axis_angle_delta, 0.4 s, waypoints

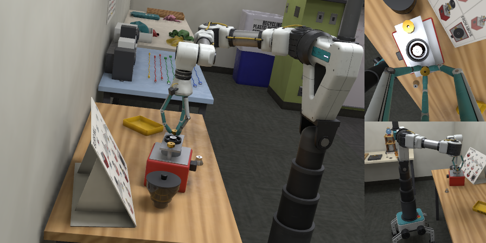R 501 -132 174, 0 0 -100, 37 -93 0, 22, tips 0 -17 199, 14 9 199, -16 9 199. Base. Camera 923 1397 772, -26 -91 -33, -96 23 14

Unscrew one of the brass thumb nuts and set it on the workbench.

position: 0.0 0.1 0.0; rotation: 0.00 0.00 1.00 62.5; gripper: 0.7; thumb: 0.0 1.0 -0.3; index: -1.3 -1.1 -0.5; middle: 1.5 -0.8 -0.5
base: 0.0 0.0 0.0
